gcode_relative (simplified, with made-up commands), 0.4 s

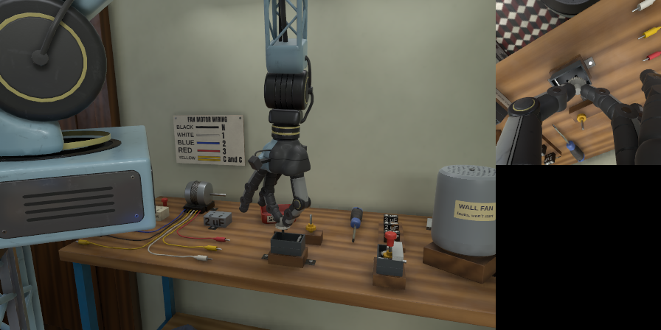R 454 235 109, -3 6 -100, -42 91 7, 5, tips 0 -16 175, 30 99 175, 0 12 177, -30 99 175. Base. Camera 170 -516 403, 26 94 -21, 96 -27 -3

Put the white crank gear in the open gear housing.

G91 G1 X0.3 Y-0.2 Z-4.6 A0.0 B0.0 C0.0 S0.0
M100 (index) 0.0 -3.6 1.2
M100 (ring) 0.0 -1.2 0.5
